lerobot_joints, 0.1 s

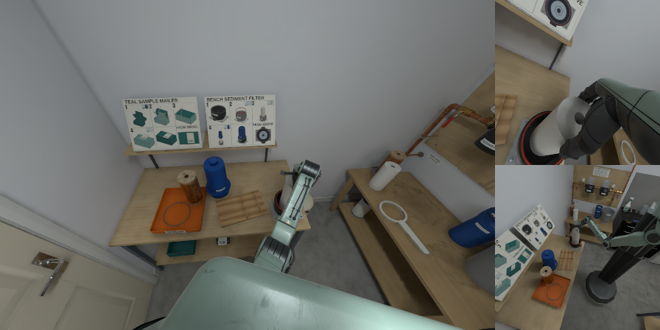R joints 104 34 79 8 -77 -13, -49 -693 303, 0 0 -100, -1 -100 0, 104, tips 19 -3 148, 27 122 150, 5 119 150, -16 115 145. Torso joints 799. Base. Head -75 46. Camera 51 -79 1020, 19 -67 -72, -96 -27 0
{"j1.pos": 104.4, "j2.pos": 33.9, "j3.pos": 78.6, "j4.pos": 8.3, "j5.pos": -76.6, "j6.pos": -13.1, "grip.pos": 90, "thumb_x.pos": 19.2, "thumb_y.pos": -2.7, "thumb_z.pos": 148.5, "index_x.pos": 27.3, "index_y.pos": 121.6, "index_z.pos": 150.1, "middle_x.pos": 5.1, "middle_y.pos": 119.4, "middle_z.pos": 149.5, "ring_x.pos": -16.3, "ring_y.pos": 114.6, "ring_z.pos": 145.2, "t1.pos": 798.8, "forward.pos": 0.0, "left.pos": 0.0, "turn_left.pos": 0.0, "pan.pos": -74.5, "tilt.pos": 45.9}

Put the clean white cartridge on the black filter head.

{"j1.pos": 104.4, "j2.pos": 33.6, "j3.pos": 78.2, "j4.pos": 8.3, "j5.pos": -75.8, "j6.pos": -13.2, "grip.pos": 78, "thumb_x.pos": 20.7, "thumb_y.pos": 19.8, "thumb_z.pos": 149.0, "index_x.pos": 25.8, "index_y.pos": 108.1, "index_z.pos": 152.1, "middle_x.pos": 6.6, "middle_y.pos": 110.9, "middle_z.pos": 149.6, "ring_x.pos": -16.3, "ring_y.pos": 114.8, "ring_z.pos": 145.1, "t1.pos": 798.9, "forward.pos": 0.0, "left.pos": 0.0, "turn_left.pos": 0.0, "pan.pos": -74.4, "tilt.pos": 45.9}
